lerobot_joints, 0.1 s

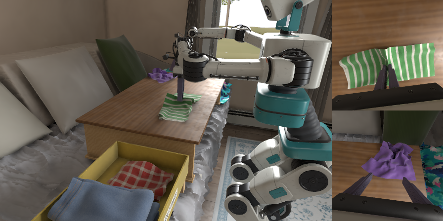R joints 106 53 -108 66 -87 66 -161, 654 -446 841, 42 -5 -91, -10 -100 0, 110. L joints 87 12 -81 82 86 -98 71, 481 13 795, 0 0 -100, 2 -100 0, 7. Torso joints 200. Base. Camera 193 1060 1184, 30 -87 -39, -94 -33 2
{"right_j1.pos": 106.0, "right_j2.pos": 52.6, "right_j3.pos": -107.8, "right_j4.pos": 65.9, "right_j5.pos": -87.4, "right_j6.pos": 65.7, "right_j7.pos": -160.8, "right_grip.pos": 86, "left_j1.pos": 87.3, "left_j2.pos": 11.8, "left_j3.pos": -80.8, "left_j4.pos": 81.6, "left_j5.pos": 86.1, "left_j6.pos": -97.9, "left_j7.pos": 70.6, "left_grip.pos": 6, "t1.pos": 199.8, "forward.pos": 0.0, "left.pos": 0.0, "turn_left.pos": 0.0}

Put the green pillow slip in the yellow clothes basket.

{"right_j1.pos": 106.0, "right_j2.pos": 52.6, "right_j3.pos": -107.8, "right_j4.pos": 65.9, "right_j5.pos": -87.4, "right_j6.pos": 65.6, "right_j7.pos": -160.8, "right_grip.pos": 86, "left_j1.pos": 89.3, "left_j2.pos": 11.0, "left_j3.pos": -79.5, "left_j4.pos": 80.4, "left_j5.pos": 87.7, "left_j6.pos": -100.4, "left_j7.pos": 70.4, "left_grip.pos": 3, "t1.pos": 199.9, "forward.pos": 0.0, "left.pos": -0.1, "turn_left.pos": 0.0}
